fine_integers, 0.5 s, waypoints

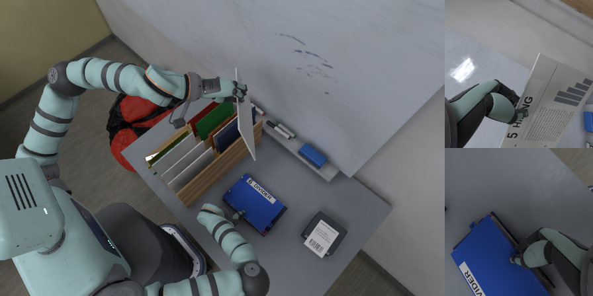R 481 -199 794, 89 -5 -45, -45 -23 -86, 0, tips 15 37 105, 17 46 105, 6 43 105. L 590 -80 1325, 52 -12 -85, -63 61 -47, 0, tips 13 -34 104, 17 -46 105, 3 -46 105. Base. Camera 308 -381 1872, 26 37 -89, 73 -68 -8
48069,-19854,79355,-17417,14208,-11201,0,1469,3686,10461,1729,4622,10525,600,4335,10535,58965,-7953,132540,-11232,24091,-4680,0,1251,-3418,10409,1727,-4551,10535,325,-4615,10485,0,0,0

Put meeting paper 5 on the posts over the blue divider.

48068,-20038,79191,-17927,16717,-7515,0,1469,3420,10473,1783,4792,10473,535,4472,10495,56368,-13766,137319,-13692,21934,-5766,0,1251,-5119,9709,1668,-3509,10112,364,-4071,10235,1,-4,-2
